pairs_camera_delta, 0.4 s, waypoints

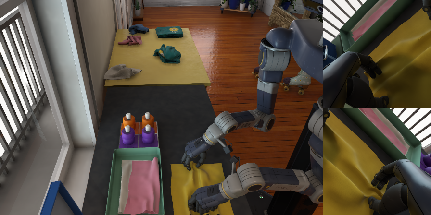R 136 245 1066, -1 80 60, -98 11 -17, 22, tips 15 30 124, 23 67 125, 6 68 125, -10 40 65, -22 40 58. L 152 359 912, -3 80 60, 100 8 -6, 45, tips 15 -17 124, 24 -77 125, 6 -77 125, -10 -40 66, -21 -39 59. Base. Camera 848, 0 -80 -60

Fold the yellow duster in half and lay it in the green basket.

R: position x=+0 y=-2 z=-1 grip=+3 thumb thumb_x=+0 thumb_y=-3 thumb_z=+1 ring ring_x=+0 ring_y=+0 ring_z=+0 little little_x=+1 little_y=+0 little_z=+1 | L: position x=+0 y=-2 z=-2 grip=+4 thumb thumb_x=-1 thumb_y=+4 thumb_z=+0 index index_x=+0 index_y=+0 index_z=+1 middle middle_x=+0 middle_y=-1 middle_z=+0 ring ring_x=+0 ring_y=+0 ring_z=+0 little little_x=+0 little_y=+0 little_z=+0 | base forward=+0 left=+0 turn_left=+0.0
